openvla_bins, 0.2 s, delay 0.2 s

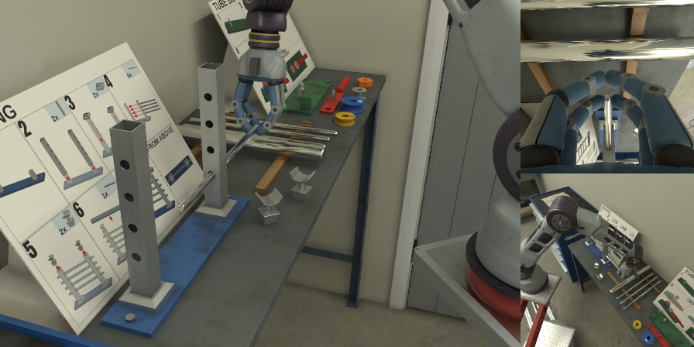R -5 -95 1133, -8 96 28, 94 16 -29, 0, tips 18 -8 146, 18 6 146, -18 12 147, -18 -11 147. Base. Camera 539, 0 -88 -47

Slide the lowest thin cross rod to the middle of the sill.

121 138 110 128 128 128 0 128 129 129 128 128 128 128 128 128 128 128 128 128 128 128
